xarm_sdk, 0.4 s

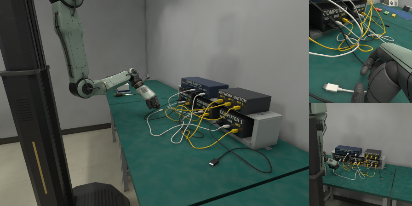R 501 96 840, 34 8 -94, 21 -98 0, 10, tips 22 36 129, 24 78 130, 8 52 89, -13 48 80. Base. Camera 181 -923 1211, 28 91 -30, 95 -30 -2
arm.set_servo_cartesian([501.1, 95.8, 840.3, -179.8, -20.5, 12.2])
arm.set_gripper_position(75)
arm.move_thumb(22.2, 35.8, 128.9)
arm.move_index(23.8, 77.7, 130.3)
arm.move_middle(7.9, 52.5, 89.2)
arm.move_ring(-13.5, 48.3, 79.5)
base.move(0.0, 0.0, 0.0)

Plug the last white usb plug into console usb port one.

arm.set_servo_cartesian([532.5, 121.3, 827.7, -176.9, -23.4, 18.6])
arm.set_gripper_position(76)
arm.move_thumb(22.1, 36.0, 128.9)
arm.move_index(23.0, 77.9, 130.3)
arm.move_middle(7.9, 52.5, 89.4)
arm.move_ring(-13.5, 47.9, 78.9)
